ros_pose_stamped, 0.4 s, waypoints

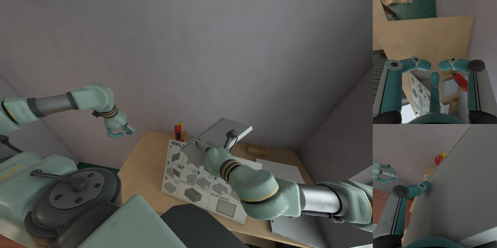R 363 210 1152, 40 82 -40, 24 -52 -82, 7, tips 0 -18 146, 3 8 141, -6 7 143. L 251 574 1094, 20 18 -96, 56 78 26, 18, tips 0 17 132, 15 -9 132, -15 -9 132. Base. Head 39 39. Camera 91 59 1511, 61 49 -63, 63 -78 0
right_pose: {position: {x: 0.3627, y: 0.2097, z: 1.1519}, orientation: {x: -0.836, y: -0.003, z: -0.244, w: 0.491}}
right_gripper: {position: 0.0075}
right_thumb: {thumb_x: 0.0000, thumb_y: -0.0180, thumb_z: 0.1459}
right_index: {index_x: 0.0031, index_y: 0.0079, index_z: 0.1413}
right_middle: {middle_x: -0.0057, middle_y: 0.0067, middle_z: 0.1432}
left_pose: {position: {x: 0.2511, y: 0.5739, z: 1.0944}, orientation: {x: 0.308, y: 0.942, z: 0.118, w: 0.070}}
left_gripper: {position: 0.0180}
left_thumb: {thumb_x: 0.0000, thumb_y: 0.0167, thumb_z: 0.1322}
left_index: {index_x: 0.0150, index_y: -0.0087, index_z: 0.1324}
left_middle: {middle_x: -0.0147, middle_y: -0.0085, middle_z: 0.1323}
base: {forward: 0.0000, left: 0.0000, turn_left: 0.000}
head: {pan: 0.681, tilt: 0.674}

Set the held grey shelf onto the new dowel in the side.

right_pose: {position: {x: 0.4100, y: 0.1458, z: 1.1674}, orientation: {x: -0.804, y: 0.188, z: -0.160, w: 0.541}}
right_gripper: {position: 0.0457}
right_thumb: {thumb_x: 0.0000, thumb_y: 0.0207, thumb_z: 0.1180}
right_index: {index_x: -0.0309, index_y: -0.0181, index_z: 0.0903}
right_middle: {middle_x: 0.0326, middle_y: -0.0182, middle_z: 0.0942}
left_pose: {position: {x: 0.2512, y: 0.5734, z: 1.0945}, orientation: {x: 0.308, y: 0.942, z: 0.118, w: 0.070}}
left_gripper: {position: 0.0182}
left_thumb: {thumb_x: 0.0000, thumb_y: 0.0175, thumb_z: 0.1322}
left_index: {index_x: 0.0142, index_y: -0.0081, index_z: 0.1320}
left_middle: {middle_x: -0.0149, middle_y: -0.0088, middle_z: 0.1324}
